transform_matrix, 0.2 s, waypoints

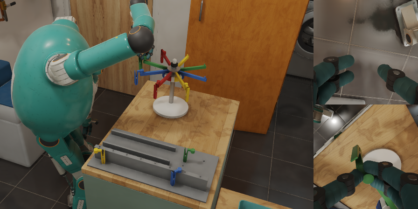R 371 -48 1134, 13 -7 -99, 92 38 9, 2, tips 0 -10 144, 12 5 145, -12 12 147. L 66 331 372, -7 -6 -100, -36 -93 8, 30, tips 0 24 146, 12 -23 147, -12 -23 147. Base. Camera 132 -1375 1829, 19 79 -58, 98 -20 5
right matrix: -0.371 0.920 0.126 0.371 0.922 0.381 -0.070 -0.048 -0.113 0.090 -0.990 1.134; gripper: 0.002; thumb: 0.000 -0.010 0.144; index: 0.012 0.005 0.145; middle: -0.012 0.012 0.147
left matrix: 0.930 -0.361 -0.073 0.066 -0.365 -0.929 -0.063 0.331 -0.045 0.085 -0.995 0.372; gripper: 0.030; thumb: 0.000 0.024 0.146; index: 0.012 -0.023 0.147; middle: -0.012 -0.023 0.147
base: 0.000 0.000 0.000

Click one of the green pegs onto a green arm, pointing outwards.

right matrix: -0.365 0.926 0.096 0.373 0.928 0.370 -0.047 -0.048 -0.079 0.072 -0.994 1.125; gripper: 0.000; thumb: 0.000 0.017 0.128; index: 0.012 -0.014 0.135; middle: -0.012 -0.017 0.131
left matrix: 0.930 -0.361 -0.073 0.067 -0.365 -0.929 -0.062 0.331 -0.046 0.085 -0.995 0.372
